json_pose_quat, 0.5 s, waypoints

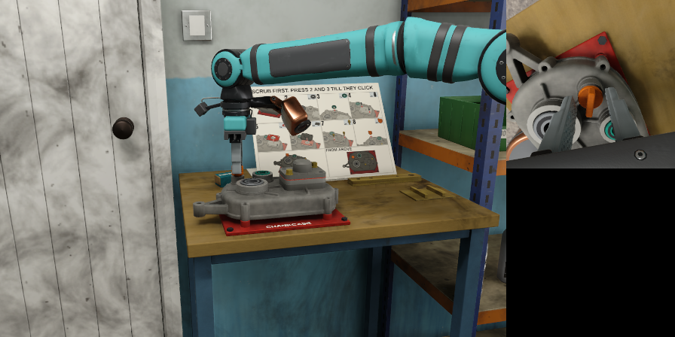R 794 277 106, 0 1 -100, 79 -61 0, 34. Camera -40 819 360, 79 -56 -25, -58 -81 -2
{"arm": {"position": [0.794, 0.277, 0.106], "rotation": [0.002, -0.898, -0.439, -0.002], "gripper": 0.034}}

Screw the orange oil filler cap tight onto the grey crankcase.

{"arm": {"position": [0.793, 0.277, 0.107], "rotation": [0.000, -0.441, -0.897, -0.002]}}
